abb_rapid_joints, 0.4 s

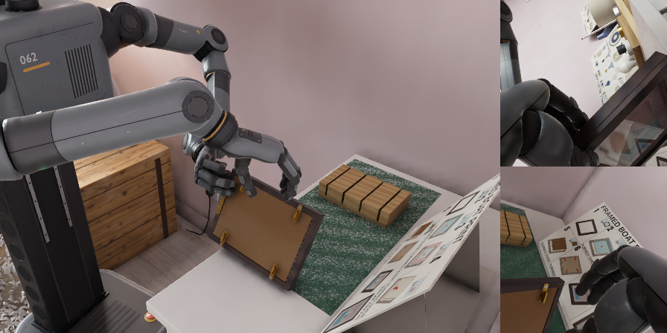R joints 73 51 -61 90 -112 52 -154, 626 10 235, 14 10 -98, 83 53 18, 40, tips 16 18 124, 26 75 125, 6 75 125, -15 76 121. L joints 24 73 -69 114 -103 -42 85, 490 107 130, 100 -7 -7, 4 95 -29, 15, tips 17 -31 123, 25 -64 124, 6 -60 123, -13 -41 57. Torso joints 652. Base. Camera 906 -543 666, -42 73 -53, 86 51 2
T_ROB_R: MoveAbsJ [73.5,51.1,-60.8,90.5,-111.9,51.9,-154.0], vmax, fine, tool0;
T_ROB_R: g_MoveTo 40.0;
T_ROB_R: Set_thumb [16.5,18.3,123.6];
T_ROB_R: Set_index [26.1,74.8,124.6];
T_ROB_R: Set_middle [5.6,74.7,124.6];
T_ROB_R: Set_ring [-15.1,75.6,121.2];
T_ROB_L: MoveAbsJ [23.7,72.6,-69.4,114.4,-103.0,-41.9,85.3], vmax, fine, tool0;
T_ROB_L: g_MoveTo 14.5;
T_ROB_L: Set_thumb [16.5,-30.9,123.2];
T_ROB_L: Set_index [25.0,-63.8,124.3];
T_ROB_L: Set_middle [5.6,-60.1,123.4];
T_ROB_L: Set_ring [-13.4,-41.4,57.4];
Set_torso [652.4];
Set_base [0.0,0.0,0.0];

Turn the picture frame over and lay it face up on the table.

T_ROB_R: g_MoveTo 39.8;
T_ROB_R: Set_thumb [16.6,18.3,123.6];
T_ROB_R: Set_index [25.9,74.9,124.6];
T_ROB_R: Set_middle [5.6,74.9,124.6];
T_ROB_R: Set_ring [-15.6,75.8,121.2];
T_ROB_L: MoveAbsJ [24.7,64.4,-71.5,120.9,-76.2,-30.1,27.9], vmax, fine, tool0;
T_ROB_L: g_MoveTo 0.1;
T_ROB_L: Set_thumb [21.4,-66.4,106.8];
T_ROB_L: Set_index [23.2,-44.5,116.6];
T_ROB_L: Set_middle [5.6,-44.3,115.4];
T_ROB_L: Set_ring [-13.4,-42.4,56.5];
Set_base [0.1,0.0,0.0];
